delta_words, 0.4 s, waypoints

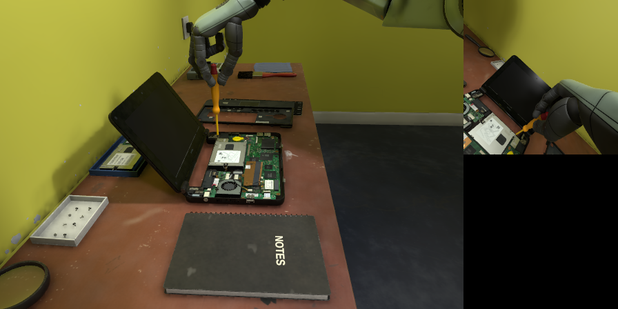R -40 191 673, -8 100 3, -100 -8 -3, 3, tips 20 45 148, 31 65 149, 7 68 149, -14 52 67. Camera 359, -2 49 87, 100 4 0

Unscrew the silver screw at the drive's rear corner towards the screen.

R down 1 near 2 tipaway 1 cw 26 close 3t502516494i498491496m500491496r500500500
